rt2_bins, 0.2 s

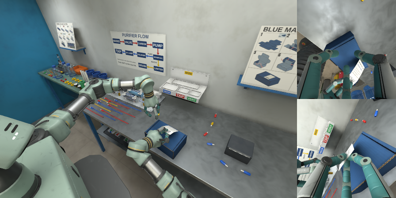R 552 63 163, 93 9 -35, -34 -4 -94, 0, tips 0 -7 147, 5 5 146, -7 5 146. L 600 202 173, 7 -17 -98, 99 11 5, 46, tips 0 31 146, 27 -15 146, -27 -15 146. Base. Camera 168 -281 784, 51 62 -59, 74 -67 -8

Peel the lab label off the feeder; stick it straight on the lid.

0 128 129 128 128 128 128 255 128 128 128 128 128 128 128 128 128 128 127 128 128 127 128 172 128 128 128 128 128 128 128 128 128 128 128 128
